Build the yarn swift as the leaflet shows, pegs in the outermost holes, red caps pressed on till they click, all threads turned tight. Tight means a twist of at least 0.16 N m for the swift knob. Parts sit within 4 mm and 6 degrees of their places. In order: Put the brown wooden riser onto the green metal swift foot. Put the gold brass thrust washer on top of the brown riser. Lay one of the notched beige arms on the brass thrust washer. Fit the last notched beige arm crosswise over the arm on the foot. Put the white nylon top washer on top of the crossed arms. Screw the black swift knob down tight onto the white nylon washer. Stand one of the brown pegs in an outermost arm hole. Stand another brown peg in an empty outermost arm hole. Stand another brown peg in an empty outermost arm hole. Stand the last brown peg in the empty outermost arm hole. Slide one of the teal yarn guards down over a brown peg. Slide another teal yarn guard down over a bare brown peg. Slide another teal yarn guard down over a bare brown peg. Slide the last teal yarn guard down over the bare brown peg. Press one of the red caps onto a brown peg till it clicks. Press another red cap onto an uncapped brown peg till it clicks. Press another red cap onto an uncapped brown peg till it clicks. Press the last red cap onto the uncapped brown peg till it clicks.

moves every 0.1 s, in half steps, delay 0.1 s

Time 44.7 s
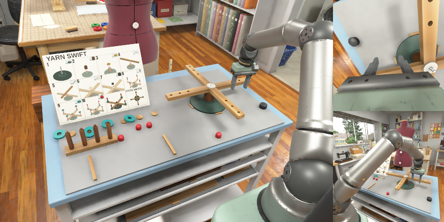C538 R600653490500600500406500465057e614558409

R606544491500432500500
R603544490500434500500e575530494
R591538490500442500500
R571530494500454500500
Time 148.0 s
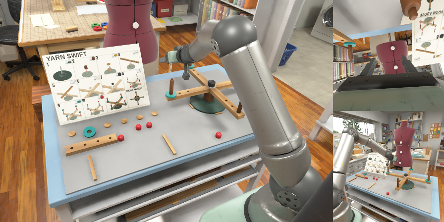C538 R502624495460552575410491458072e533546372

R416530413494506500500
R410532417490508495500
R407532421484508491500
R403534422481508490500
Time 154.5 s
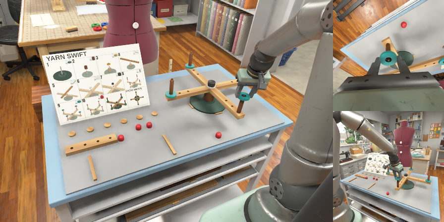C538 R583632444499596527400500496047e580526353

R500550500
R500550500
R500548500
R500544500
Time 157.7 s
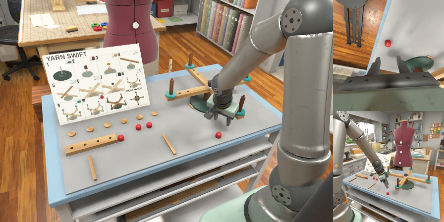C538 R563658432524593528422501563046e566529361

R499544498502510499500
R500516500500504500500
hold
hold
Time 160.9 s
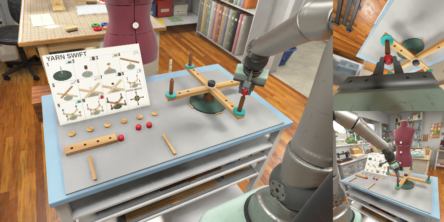C538 R583627445513593535406499535024e580525347

hold
R499504498498500501500
R499508498496500501500
R499512498
R500512500
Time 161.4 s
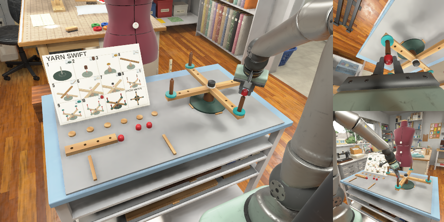C538 R583627445512593534406499535024e580525348

R500514500
R500514500
R500516500
R500516500
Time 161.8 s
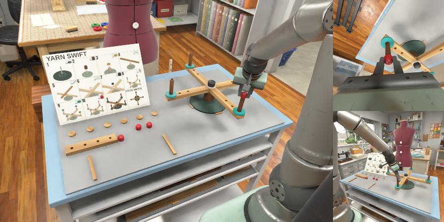C538 R583630445512593534406500535024e579525350

R500518500
R499518498
R499524498
R500528500
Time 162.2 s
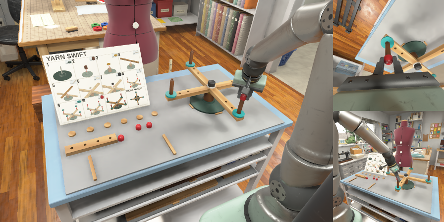C538 R583633445512593535406499535024e579525351

R500526500
R500522500
R499514498
R500504500
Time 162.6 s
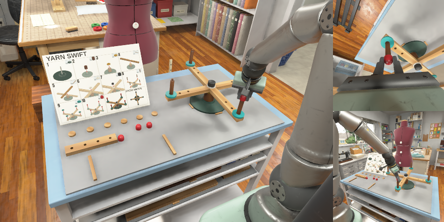C538 R583634445513593535406499535024e578526352

R500498500
R502492499
R502488499
R500486500
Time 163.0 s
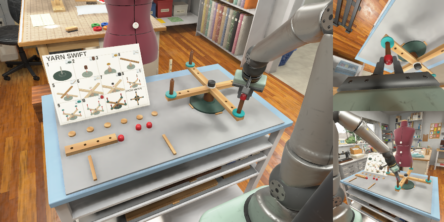C538 R583632445512593534406499535024e579525350

R500484500
R500486500
R500492500
hold
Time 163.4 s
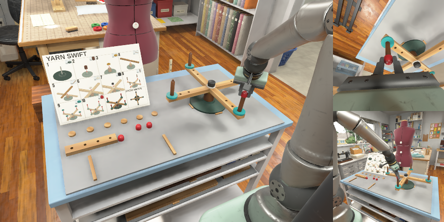C538 R583629445512593534406500535024e579525349

R500498500
hold
hold
hold
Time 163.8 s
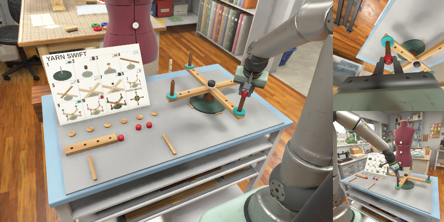C538 R583629445512593534406500535024e579525348

R500504500
R500508500
R500510500
R500508500
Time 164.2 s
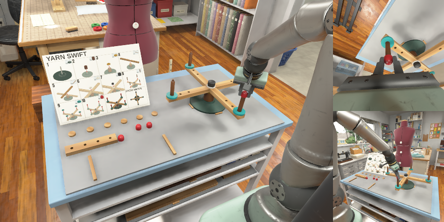C538 R583630445512593534406500535024e579525349

hold
R500502500500500500518
hold
hold
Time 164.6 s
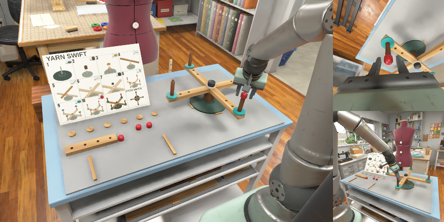C538 R583631445512593534406500535042e579525350

hold
R500496500
R500474500500498500500
R496452501500492500500
R478460498500480500500
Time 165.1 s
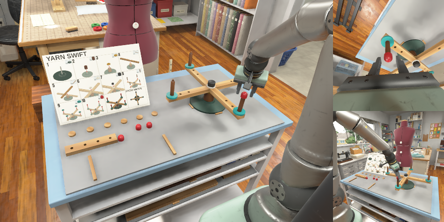C538 R583627445512593534406500534042e580525348

R450484494500466500500
R416508488500450500500
R391526485500442500500
R388534484500444500500
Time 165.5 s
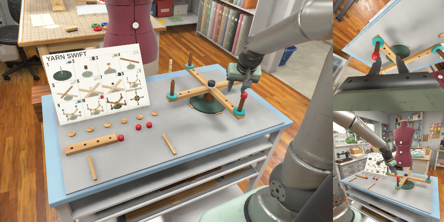C538 R569625443501593536400500504042e580524344

R399532484500450500500
R417526485500458500500
R425524489501462502504
R412530485501454502500
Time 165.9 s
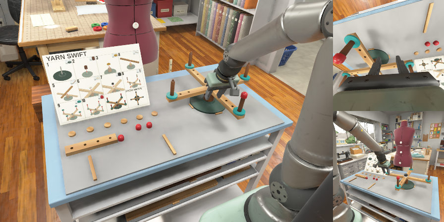C538 R548631440488593534405500468043e577525348

R393536480500446500500
R382540480500442500500
R380542478501440502500
R380540478501438502500
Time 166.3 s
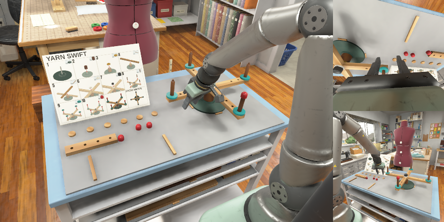C538 R524639435475593527427500432046e571527356

R380540478500438500500
R382540478500440500500
R391538478501444502500
R412530483501454502500
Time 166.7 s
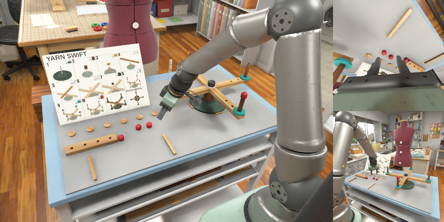C538 R497649430466593513465500406046e563533370

R430524487501462502500
R422526483501460502500
R408534480500452500500
R397542478500444500500
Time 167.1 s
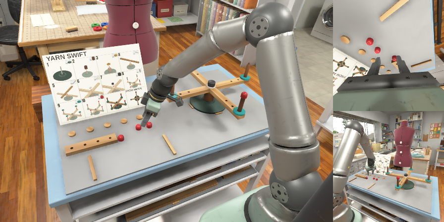C538 R479655427463593501498500400046e556541381

R399546479501442502500
R421544484501452502500
R449536490500466500500
R476518494500482500500
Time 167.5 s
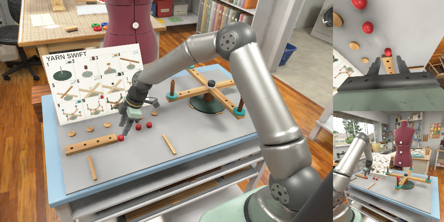C538 R460665422465593487537500407046e545555393

R495506498
hold
R500500500
R501502502
R500518500498500501500
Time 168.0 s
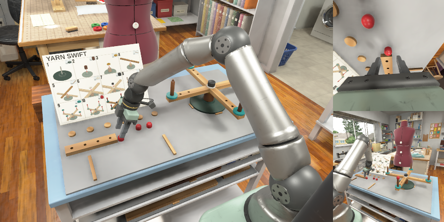C538 R458666422466593485542500409046e542559395

R500536500
R500536500
R500526500
R500520500
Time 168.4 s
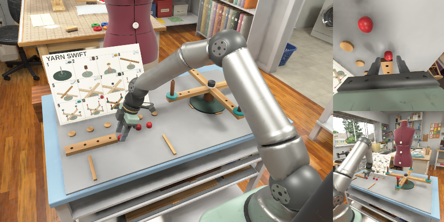C538 R458672422466593484542500409046e541562398

R501514502500500500460
R500506500500500500460
R500502500500500500471
hold
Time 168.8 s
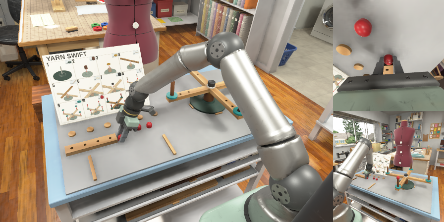C538 R458675422466593484542500409025e540564399

R503496501
R513476512500504500500
R527450526500508500500
R551430547500512500500
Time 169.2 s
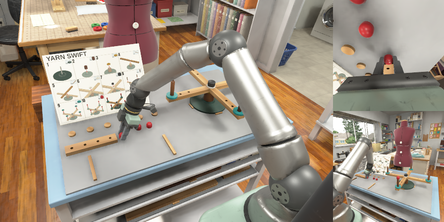C538 R461669425465593485539500408025e544560398

R570422563500518500500
R579420570500520500500
R579418570500520500500
R577418571500520500500
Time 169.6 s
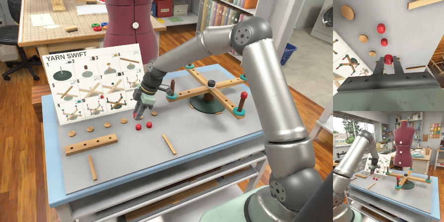C538 R478652440463593491525500403025e557550394

R578418573500520500500
R580420572500520500500
R582422573500522500500
R583428575500524500500e527484487
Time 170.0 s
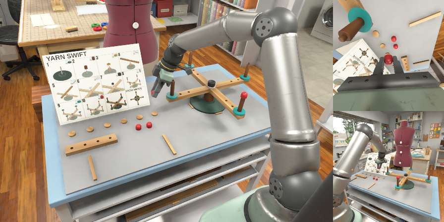C538 R493636454462592496511500401025e565545391

R578440573499524498500
R561470558499522498500
R544500541500518500500
R521508522501510502500
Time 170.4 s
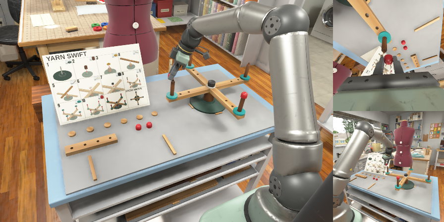C538 R509626468463593502494500400025e571543390

hold
hold
R500500500
hold
R500504500
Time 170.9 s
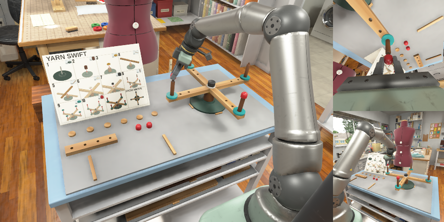C538 R511626469462592503491500400025e572544391

R497508499
R498510501
R500512500
R502514499
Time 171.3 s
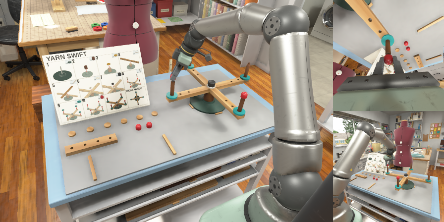C538 R510628470462592503491500400025e572544391

R500516500
R500516500
R500516500
R500518500
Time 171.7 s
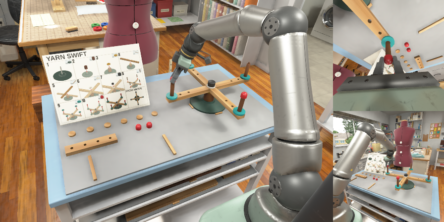C538 R511631469462592503491500400025e572545392

R500520500
R502526499
R502534499
R502532499
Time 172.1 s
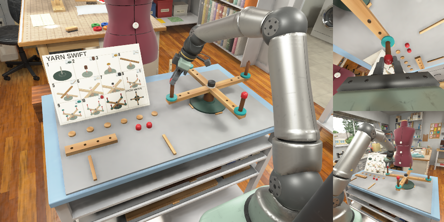C538 R510633469461592504491501400025e572545393

R503526501
R501514504
R500504504
R498496507
